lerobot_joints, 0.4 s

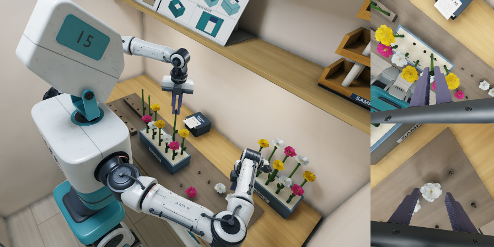R joints 98 73 -104 97 92 -84 72, 440 -428 85, 0 0 -100, -74 -67 0, 58. L joints 126 2 -103 73 -53 92 -71, 438 -34 301, 0 0 -100, 67 -74 0, 11. Torso joints 398. Base. Camera -104 -582 945, 55 49 -68, 72 -69 9
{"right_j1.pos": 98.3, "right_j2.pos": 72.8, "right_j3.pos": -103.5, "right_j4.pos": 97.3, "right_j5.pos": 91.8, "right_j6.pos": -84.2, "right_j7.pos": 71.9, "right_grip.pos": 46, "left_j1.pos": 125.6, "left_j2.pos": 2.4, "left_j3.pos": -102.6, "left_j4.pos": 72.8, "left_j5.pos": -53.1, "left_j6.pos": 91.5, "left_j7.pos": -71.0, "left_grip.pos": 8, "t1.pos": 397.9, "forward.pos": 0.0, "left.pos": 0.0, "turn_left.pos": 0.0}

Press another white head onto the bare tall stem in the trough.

{"right_j1.pos": 98.3, "right_j2.pos": 72.8, "right_j3.pos": -103.5, "right_j4.pos": 97.3, "right_j5.pos": 91.8, "right_j6.pos": -84.2, "right_j7.pos": 71.8, "right_grip.pos": 46, "left_j1.pos": 125.3, "left_j2.pos": 1.0, "left_j3.pos": -102.3, "left_j4.pos": 72.3, "left_j5.pos": -53.1, "left_j6.pos": 91.1, "left_j7.pos": -70.1, "left_grip.pos": 6, "t1.pos": 397.9, "forward.pos": 0.1, "left.pos": 0.0, "turn_left.pos": 0.0}
